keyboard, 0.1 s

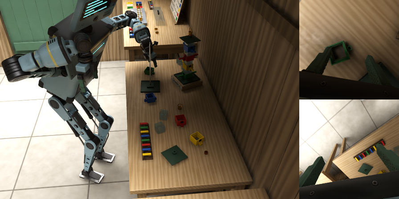R -294 769 1128, 0 100 0, 33 0 95, 110. L 9 1103 1872, 21 95 24, 56 8 -82, 72. Base. Camera 1968, -1 61 79, 100 1 0

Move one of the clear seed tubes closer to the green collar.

L> d12 r5 w5 e5 j4
